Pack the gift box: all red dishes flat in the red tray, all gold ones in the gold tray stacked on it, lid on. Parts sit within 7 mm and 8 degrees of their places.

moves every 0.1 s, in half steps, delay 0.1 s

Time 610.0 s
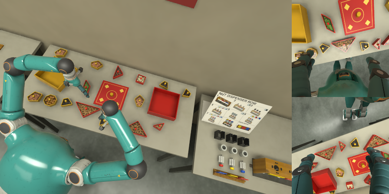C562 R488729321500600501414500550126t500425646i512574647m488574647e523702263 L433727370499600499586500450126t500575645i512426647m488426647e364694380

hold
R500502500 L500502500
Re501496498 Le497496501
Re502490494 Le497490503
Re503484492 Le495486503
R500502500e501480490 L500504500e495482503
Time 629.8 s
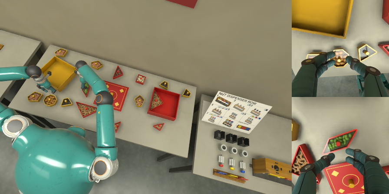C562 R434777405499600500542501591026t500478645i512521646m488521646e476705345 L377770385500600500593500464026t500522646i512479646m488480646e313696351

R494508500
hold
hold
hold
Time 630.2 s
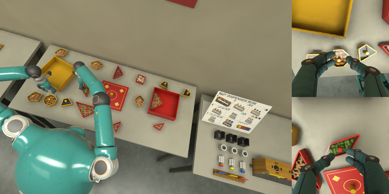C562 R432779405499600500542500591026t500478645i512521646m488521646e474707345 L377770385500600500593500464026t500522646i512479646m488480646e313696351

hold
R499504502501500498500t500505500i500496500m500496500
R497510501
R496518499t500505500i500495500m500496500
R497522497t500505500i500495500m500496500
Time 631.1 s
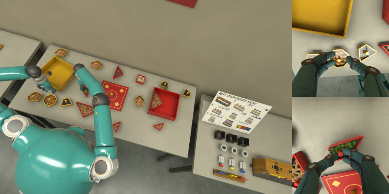C562 R431785405500600500542500591009t500487646i512513647m488513646e473710345 L377770385500600500593500464026t500522646i512479646m488480646e313696351

R500502500t500505498i500496498m500497499
Rt500515493i500488495m500491496
Rt500523488i500481492m500485493
Rt500520489m500488494
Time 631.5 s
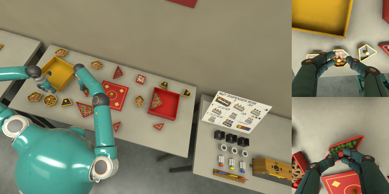C562 R431785405500600500542500591001t500491644i512513646m488504643e473710345 L377770385500600500593500464026t500522646i512479646m488480646e313696351

R502494501t500518491m500493497
R504486499498498499500t500516492i500483493m500498499
R514468496498494499500t500514493m500499500
R530448493500490500500t500512494i500484493m500500501e537448497
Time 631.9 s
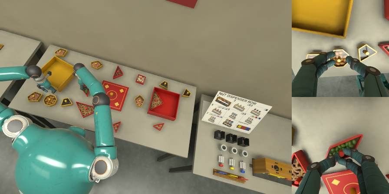C562 R432782405500600500540500592000t500492644i512514647m488500641e475708345 L377770385500600500593500464026t500522646i512479646m488480646e313696351

R555434487500484500500t500511495i500485494m500501501e563430495
R578434482498478499500t500510495m500501500e583432490
R592452478497472501500t500509496m500501500e597446488
R598470478499470502500t500508496m500502500e599456482
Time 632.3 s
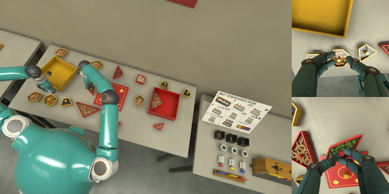C562 R447769401500600500525500597000t500491644i512514647m488502642e491694343 L377770385500600500593500464026t500522646i512479646m488480646e313696351

R601488475498470499500
R601492475498470499500m500501501
R599500474498470499500t500509496i500484494
R601500475500468500500t500510496m500499500e585490467
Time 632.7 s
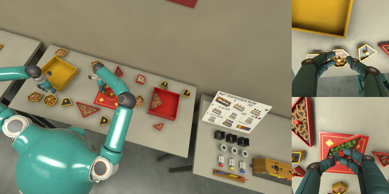C562 R469767395500600500502500600000t500491644i512514647m488503643e512690337 L377770385500600500593500464026t500522646i512479646m488480646e313696351

R601500475500468500500i500483493e580492463
R601500475498470499500i500484494e574496461
R599500476498470499500t500508496i500486494e570502460
R599498476498470499500t500507497i500487495m500501501e568502455
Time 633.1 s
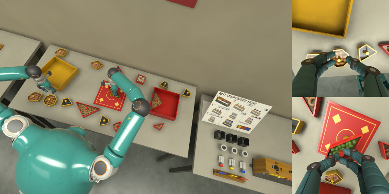C562 R488767391500600500482500598000t500491645i512514647m488503643e525688331 L377770385500600500593500464026t500522646i512479646m488480646e313696351

R601498476498470499500e561502455
R601500475498470499500t500506498m500502501e559508454
R599502474500468500500i500488495e556506451
R599498476500468500500
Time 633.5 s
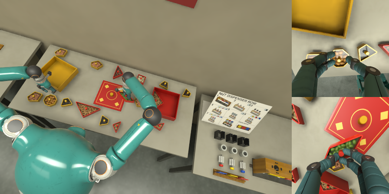C562 R513767384500600500457500590002t500490645i512514647m488504644e542690318 L377770385500600500593500464026t500522646i512479646m488480646e313696351

R601500475498470499500t500505498i500489496m500502501
R601500476498470499500i500490496
R601498476500468500500e538512456
R601498475500468500500t500504498m500501500e533510456
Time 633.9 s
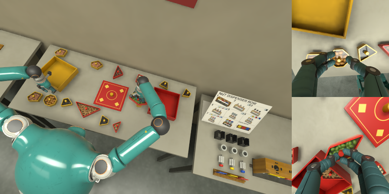C562 R532767380501600500440500580003t500490645i512513647m488506645e549692311 L377770385500600500593500464026t500522646i512479646m488480646e313696351

R599500474500470500500e528508461
R599500476500470500500i500489496e523510468
R599500476498470499500t500506498e521514469
R594498478498470499500t500508496i500488495m500499499e515510473
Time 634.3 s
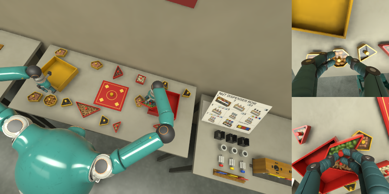C562 R553767374500600500424500564003t500489645i512513647m488506644e555694302 L377770385500600500593500464026t500522646i512479646m488480646e313696351

R578498482500474500500m500498499
R560500484500480500500
R537498491500488500500t500509496i500486494m500498499
R518502496t500510496i500485494m500497499
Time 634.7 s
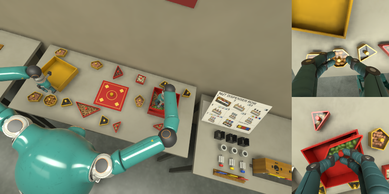C562 R569767370500600500413500550002t500490645i512513647m488505643e558697297 L377770385500600500593500464026t500522646i512479646m488480646e313696351

R506502500501498498500
hold
hold
Rt500509497i500487495m500501501
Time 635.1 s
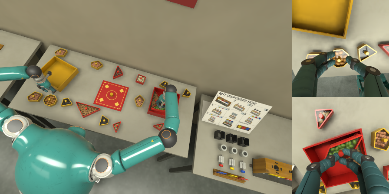C562 R570767370501600500413501549000t500490645i512513647m488502643e559697297 L377770385500600500593500464026t500522646i512479646m488480646e313696351

Rt500508497
Ri500488495m500502501
Rt500506497
Rt500505498i500489496m500503501
R500500500499502502500t500504498i500490496
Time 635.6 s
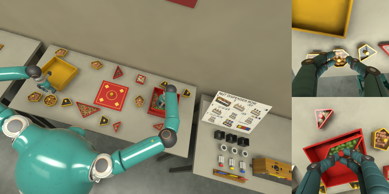C562 R570767370501600500413501549002t500490645i512513647m488504644e559697297 L377770385500600500593500464026t500522646i512479646m488480646e313696351

R501506496502506507500
R504514493503508509500i500489495
R506522494t500506498
R503526497501502503500t500508497i500488495m500499499
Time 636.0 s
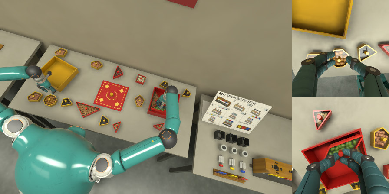C562 R571769369496600501415496553003t500489645i512513647m488506644e560699296 L377770385500600500593500464026t500522646i512479646m488480646e313696351

R497524497m500498499
R496522494
R499522496
R501524498
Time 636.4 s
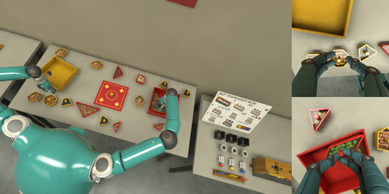C562 R570773368496600502415495553002t500489645i512512647m488505644e560700295 L377770385500600500593500464026t500522646i512479646m488480646e313696351

R498526499
R496526499
R496524499
R496520499
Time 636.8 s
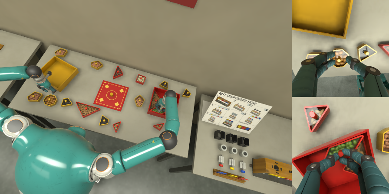C562 R570779368496600502415495553002t500489645i512512647m488504644e561702296 L377770385500600500593500464026t500522646i512479646m488480646e313696351

R498514499e498498506
R498510499
R500506500m500501500
R500504500t500507497
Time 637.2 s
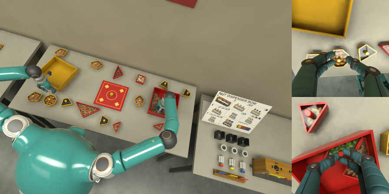C562 R570783368496600502415496553002t500489645i512513647m488504644e560703296 L377770385500600500593500464026t500522646i512479646m488480646e313696351

Ri500489496
Ri500488495
Rt500507497i500487495
Rm500499500
Rt500508497
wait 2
R500504500t500504499i500493498
Rt500499500i500499500
Rt500498500i500501500m500502500
R500500500t500497500i500503500m500504500
R500494500t500496500i500504499m500505500
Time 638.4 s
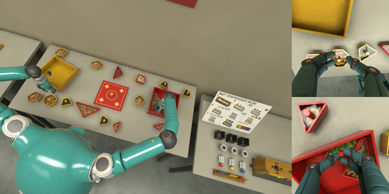C562 R570783368496600502415496553005t500488645i512515647m488506643e560703296 L377770385500600500593500464026t500522646i512479646m488480646e313696351

R500486500t500491500i500508499m500510501
R494468498t500491500i500506499m500511502
R485458495500502500500i500503500m500510502
R466464487498504499500m500507502
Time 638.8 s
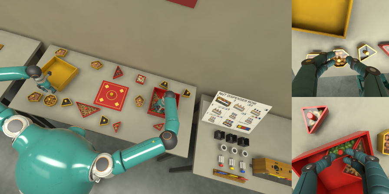C562 R569778368496600502415495553021t500480645i512521646m488515645e560702295 L377770385500600500593500464026t500522646i512479646m488480646e313696351

R449478477498506499500
R428490468498508499500
R413496463500508500500
R406500458500508500500e504476476
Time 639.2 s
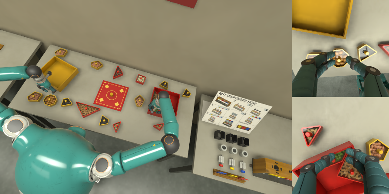C562 R554774361497600501418497558026t500478645i512521647m488520646e562697289 L377770385500600500593500464026t500522646i512479646m488480646e313696351

R403500457498510499500
R403500457498510499500
R404500458498510499500
R404498458498510499500
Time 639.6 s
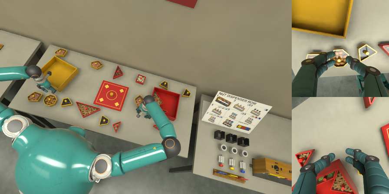C562 R535774353498600501422498563026t500478645i512521647m488520646e561693286 L377770385500600500593500464026t500522646i512479646m488480646e313696351

R403500457498510499500
R403500457500510500500
R404500458500510500500e482482530
R406502460498510499500
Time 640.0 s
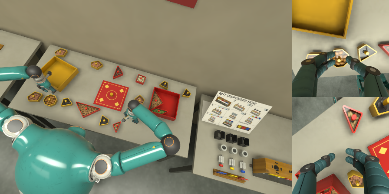C562 R512774343499600501427499569026t500478645i512521647m488520646e559690290 L377770385500600500593500464026t500522646i512479646m488480646e313696351

R411504462498508499500
R427516467498508499500
R443524475
R467524485499504502500
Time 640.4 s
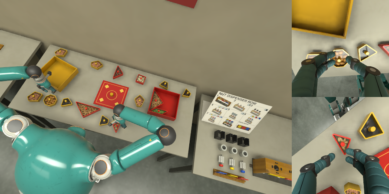C562 R497777336501600500431500572026t500478645i512521647m488520646e555689298 L377770385500600500593500464026t500522646i512479646m488480646e313696351

R485516493
R495508496
hold
hold
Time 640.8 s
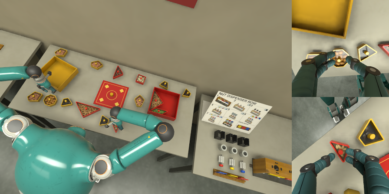C562 R493780335500600500432500573026t500478645i512521647m488520646e553690303 L377770385500600500593500464026t500522646i512479646m488480646e313696351

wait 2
R503504503t500504500i500495500m500496500
R504510506
R504516506t500504500i500495500m500496500
R503522503t500504500i500495500m500496500
